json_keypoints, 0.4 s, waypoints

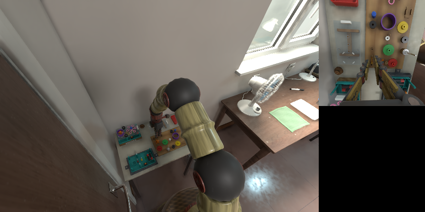R 595 101 70, -1 0 -100, -95 -32 1, 16. Camera 57 179 976, 66 -12 -74, -17 -99 0
{"arm": {"points": [596.1, 101.1, 190.4, 612.4, 106.4, 70.3, 578.3, 94.9, 70.6]}}

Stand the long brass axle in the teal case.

{"arm": {"points": [595.1, 101.0, 190.0, 604.1, 104.1, 70.0, 585.2, 97.7, 70.0]}}
